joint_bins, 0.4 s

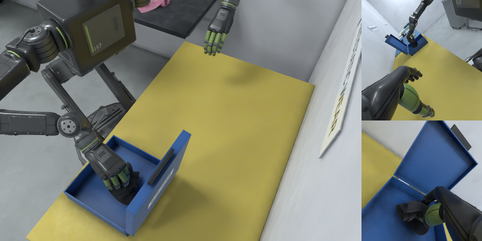R joints 94 75 -100 119 -134 50 -120, 517 -311 68, 25 1 -97, 97 4 25, 8, tips 12 33 125, 21 55 127, 6 56 127, -13 49 123, -28 49 109. L joints 87 80 -73 110 125 -74 -48, 382 283 144, 3 -8 -100, -22 97 -9, 88, tips 15 5 124, 21 -98 125, 4 -98 125, -12 -99 121, -28 -96 106. Torso joints 297. Base. Camera 921 -498 906, -40 44 -80, 74 67 0

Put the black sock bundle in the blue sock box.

104 149 122 154 74 121 166 0 127 125 130 128 130 129 128 129 128 128 129 129 128 129 128 128 128 128 128 128 128 128 234 128 128 128 128 128 128 128 128 128 128 128 128 128 128 128 128 128 128 128
